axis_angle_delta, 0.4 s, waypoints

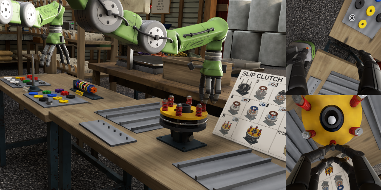R 615 -403 989, 0 0 -100, 78 62 0, 9, tips 17 -13 146, 18 11 146, -18 5 145, -18 -4 144. L 622 416 1036, 1 0 -100, 100 9 1, 126, tips 19 74 147, 18 -74 147, -18 -74 146, -18 74 147. Base. Camera -482 -799 1250, 83 52 -22, 54 -84 6

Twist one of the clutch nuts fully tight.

right position: -0.2 -0.1 0.0; rotation: 0.00 0.02 -1.00 4.0; gripper: 0.0; thumb: 0.1 3.1 -1.8; index: -0.2 -4.2 -3.1; middle: 0.0 -3.9 -3.2; ring: 0.0 3.8 -3.1
left position: 0.0 0.0 0.1; thumb: 0.0 -0.1 0.1; index: 0.0 0.1 0.0; middle: 0.0 -0.1 0.0; ring: 0.0 0.2 -0.1
base: 0.0 0.0 -0.1
